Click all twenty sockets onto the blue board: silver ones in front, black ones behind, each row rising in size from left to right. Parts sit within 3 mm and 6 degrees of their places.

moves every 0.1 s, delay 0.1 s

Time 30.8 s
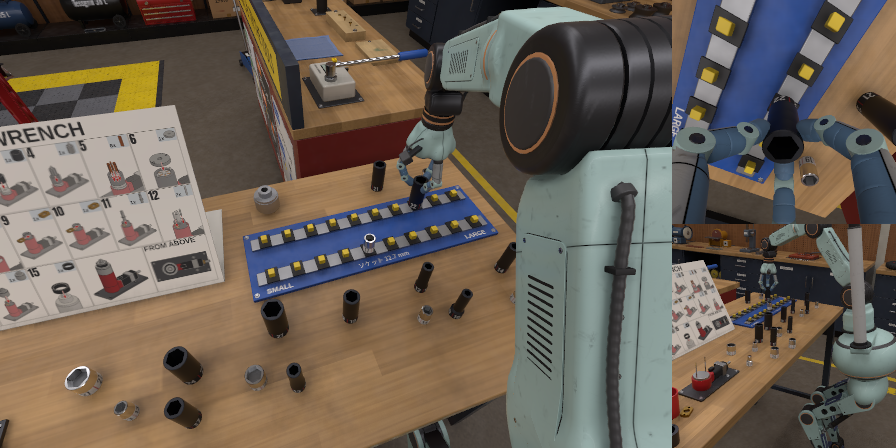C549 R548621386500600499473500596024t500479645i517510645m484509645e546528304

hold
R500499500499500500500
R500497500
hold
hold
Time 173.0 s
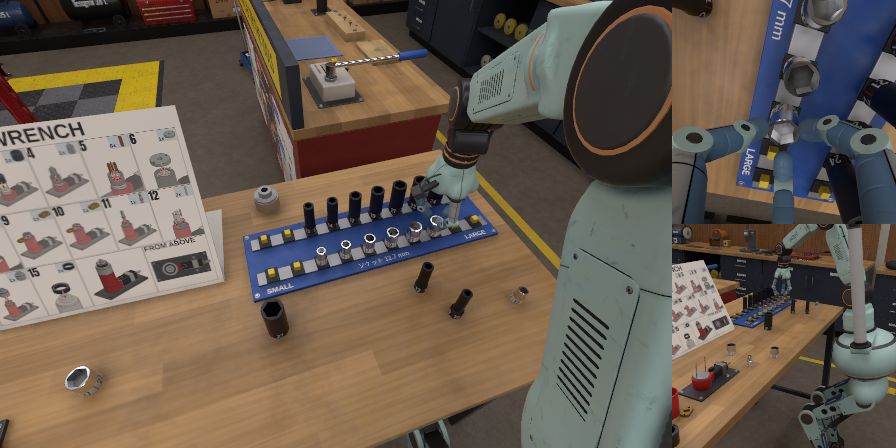C549 R554624363500600500492500600031t500475645i519512645m480511645e547517288

R492492479500482500500
R492495478500482500500i502501501
R492496478499482500500t500499500
R491497477499482500500
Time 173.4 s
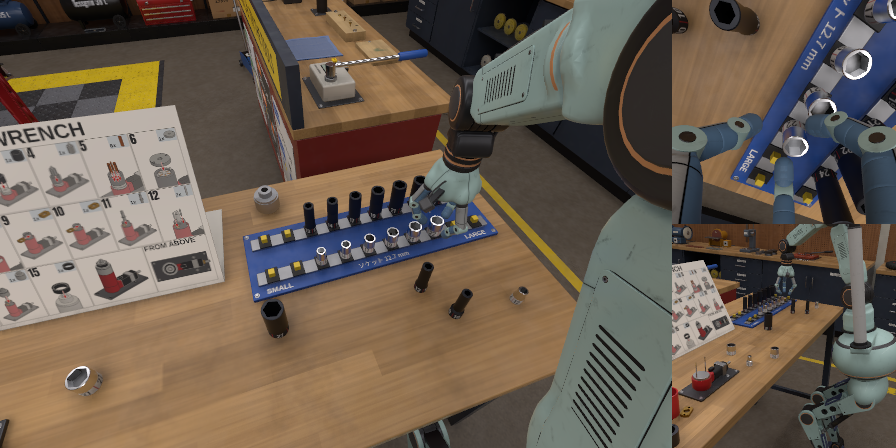C549 R551620355500600501467500594043t500471646i525515646m474515646e546513279

R491498477499483500500
R492498478500483500500
R492498478500482500500
R491499476499485500500
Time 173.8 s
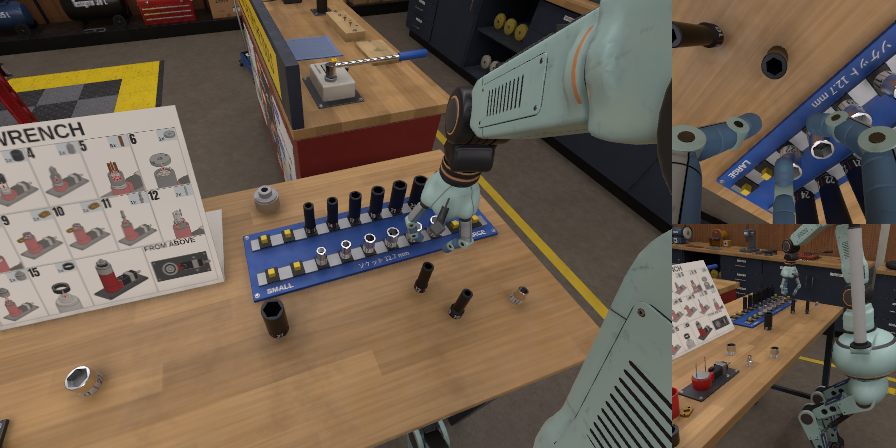C549 R547618345500600500443500582044t500470646i526515646m474515646e545510270

R491499476499488500500
R492499479
R494499483
R496499491
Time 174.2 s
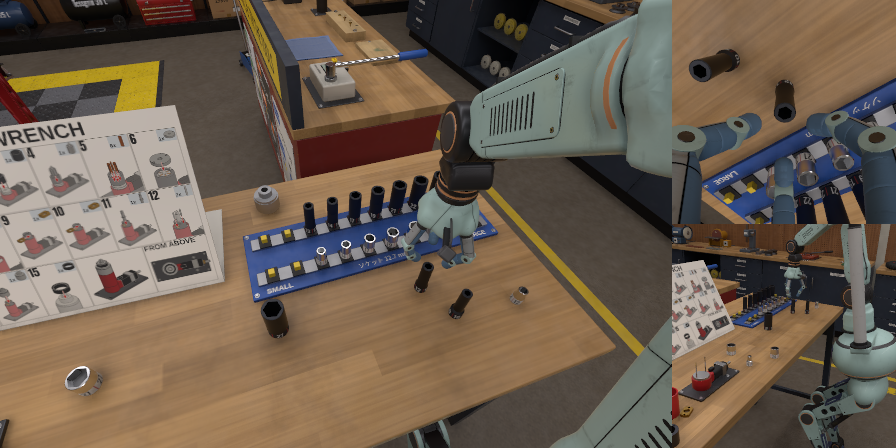C549 R543618335501600500430500571044t500470646i526515646m474515646e545507261

hold
R500500500
R500500500500499500500
hold
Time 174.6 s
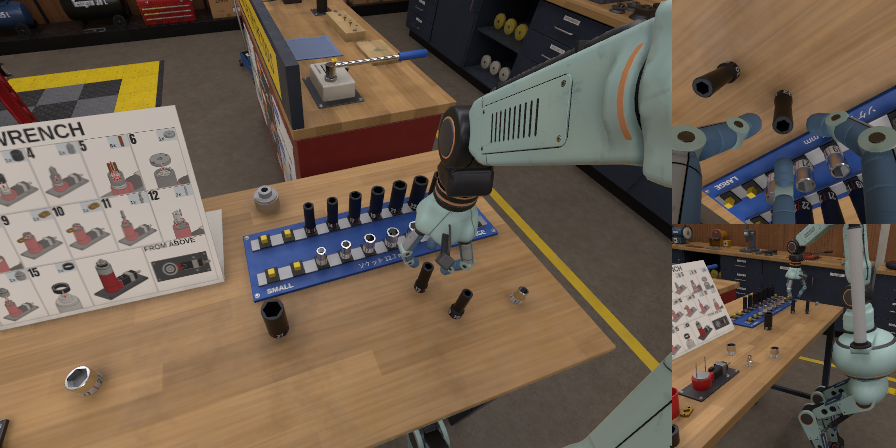C549 R542618332500600500430500571044t500470646i526515646m474515646e545507259

hold
R500508500t500505500i496497500m504498500
R500516499t500511500i490494500m510495500
R500519499t500511500m510494500
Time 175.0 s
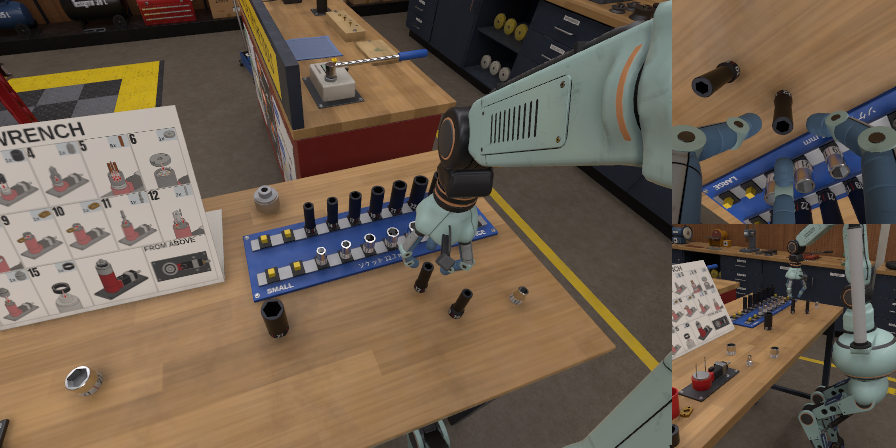C549 R542619332500600500429500570043t500471646i525515646m475515646e545507260

R500517499500500501500t500511500i490494500m510494500
R500510500t500503499i496497498m504498498
R500504501t500509496i488493494m512493494
R500501500t500515492i481489488m518489488
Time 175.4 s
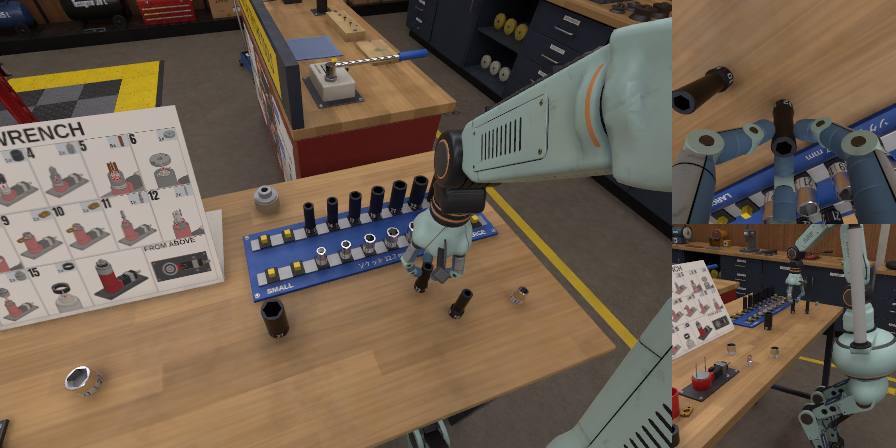C549 R542625332500600500429500570019t500483646i515509646m485509646e545508264

Ri483490490m517490490
Rt500513494i485491491m515492491
Rt500512494i487491492
hold
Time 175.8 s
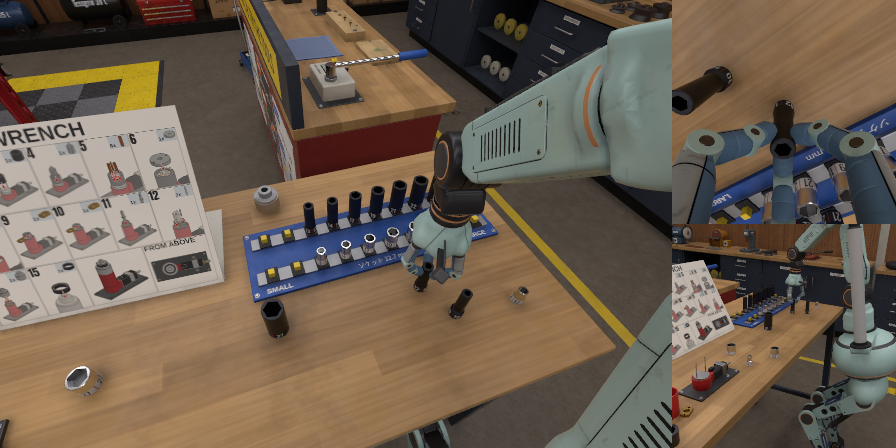C549 R542626332500600500429500570014t500485645i512508645m486507645e545508264

Rm516493491
hold
hold
R500491500
R499480500
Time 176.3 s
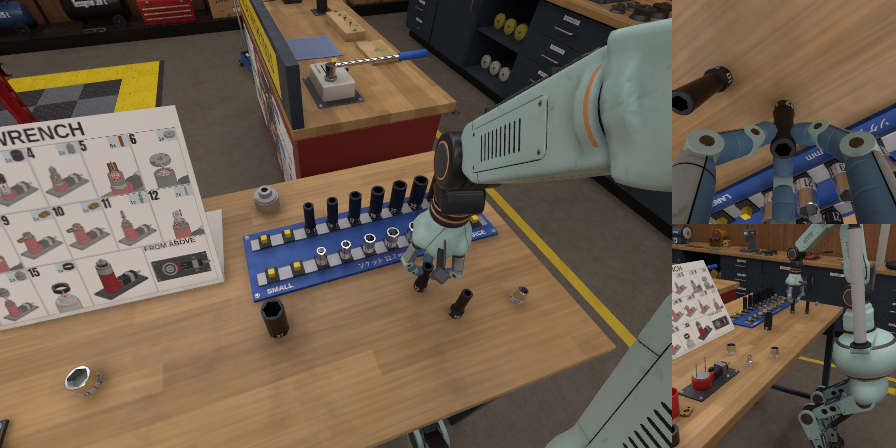C549 R542626332500600500429500570014t500485645i512508645m486507645e545508264

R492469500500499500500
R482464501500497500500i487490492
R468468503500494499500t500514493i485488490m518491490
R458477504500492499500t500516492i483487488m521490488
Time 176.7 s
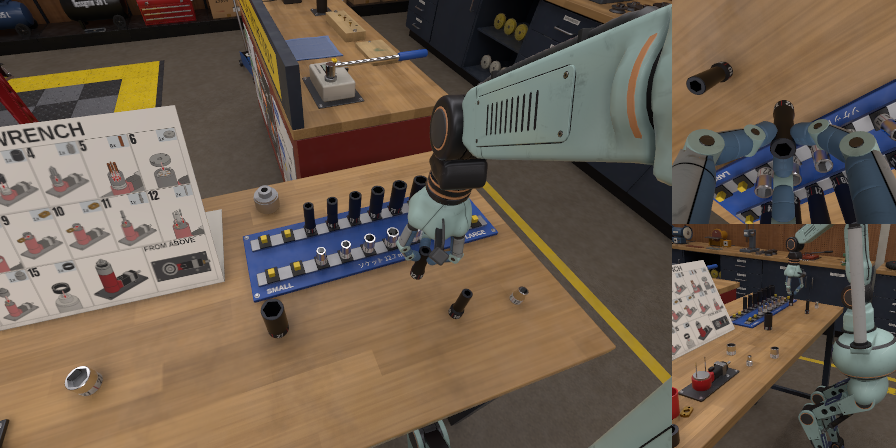C549 R537612332500600500427500568014t500485645i512508645m486507645e546507257

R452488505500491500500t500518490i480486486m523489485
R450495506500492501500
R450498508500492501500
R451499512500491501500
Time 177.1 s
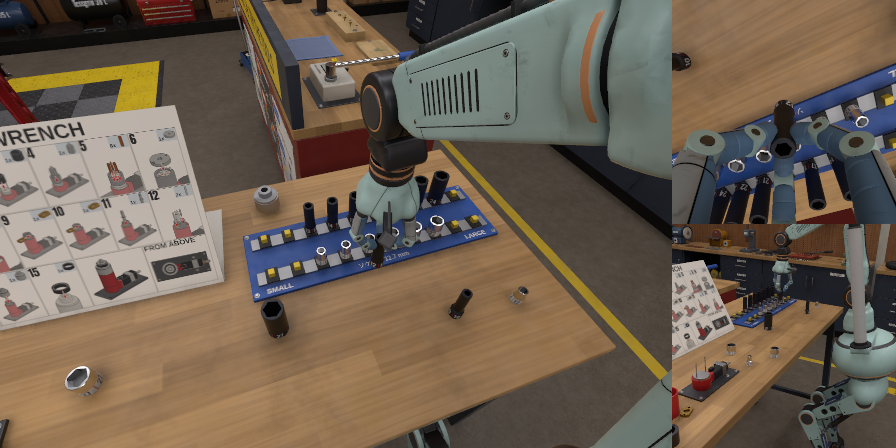C549 R516607335501600501419501559014t500485645i512507645m487507645e545507260

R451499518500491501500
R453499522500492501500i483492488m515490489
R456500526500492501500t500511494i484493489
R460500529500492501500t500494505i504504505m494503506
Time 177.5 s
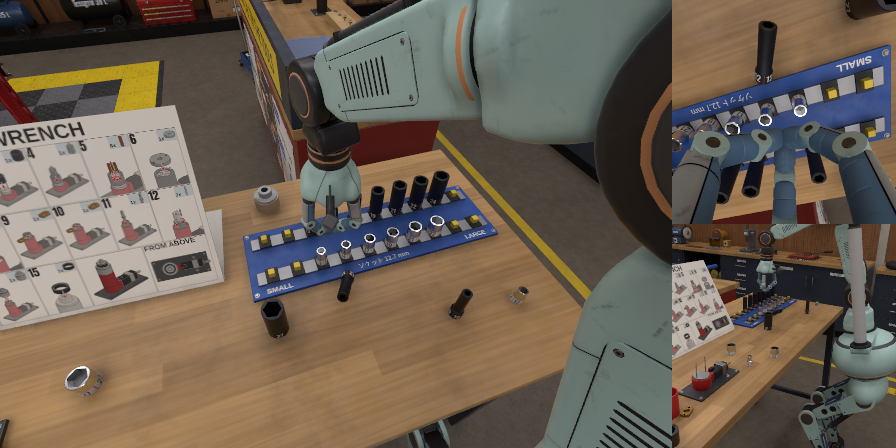C549 R496606343501600501412501548000t500492641i506502641m495503640e539511271

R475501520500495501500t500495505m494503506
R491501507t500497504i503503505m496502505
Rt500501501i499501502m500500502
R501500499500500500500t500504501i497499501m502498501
